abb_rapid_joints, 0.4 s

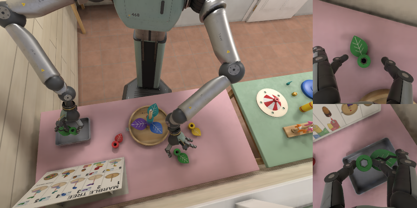R joints 85 59 -125 101 -26 -32 -144, 590 -371 874, 54 -7 -84, -12 -99 1, 33, tips 0 -28 144, 23 80 145, 0 22 146, -23 80 145. L joints 72 28 -107 78 -52 -44 -107, 657 225 843, 51 27 -82, 46 -89 0, 83, tips 0 51 145, 23 -98 133, 0 -49 146, -23 -102 129. Torso joints 837. Base. Camera 798 49 1790, -41 3 -91, -7 100 7
T_ROB_R: MoveAbsJ [85.1,59.1,-124.8,100.6,-25.6,-31.6,-143.7], vmax, fine, tool0;
T_ROB_R: g_MoveTo 32.6;
T_ROB_R: Set_thumb [0.0,-27.8,144.4];
T_ROB_R: Set_index [23.0,79.5,144.8];
T_ROB_R: Set_middle [0.0,22.4,146.1];
T_ROB_R: Set_ring [-23.0,79.5,144.7];
T_ROB_L: MoveAbsJ [72.4,27.6,-107.2,78.3,-52.2,-44.5,-107.0], vmax, fine, tool0;
T_ROB_L: g_MoveTo 82.8;
T_ROB_L: Set_thumb [0.0,51.3,144.6];
T_ROB_L: Set_index [23.0,-97.7,133.5];
T_ROB_L: Set_middle [0.0,-49.2,146.2];
T_ROB_L: Set_ring [-23.0,-102.3,129.4];
Set_torso [837.4];
Set_base [0.0,0.0,0.0];

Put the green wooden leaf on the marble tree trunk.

T_ROB_R: MoveAbsJ [84.3,57.9,-124.8,99.0,-25.1,-31.4,-143.8], vmax, fine, tool0;
T_ROB_R: g_MoveTo 18.0;
T_ROB_R: Set_thumb [0.0,0.0,133.6];
T_ROB_R: Set_index [23.0,79.2,145.0];
T_ROB_R: Set_middle [0.0,-20.3,122.4];
T_ROB_R: Set_ring [-23.0,79.2,144.9];
T_ROB_L: MoveAbsJ [72.0,27.5,-107.5,78.1,-51.5,-44.6,-107.2], vmax, fine, tool0;
T_ROB_L: g_MoveTo 67.0;
T_ROB_L: Set_thumb [0.0,42.6,144.6];
T_ROB_L: Set_index [23.0,-101.8,129.3];
T_ROB_L: Set_middle [0.0,-39.5,146.2];
T_ROB_L: Set_ring [-23.0,-102.4,130.0];
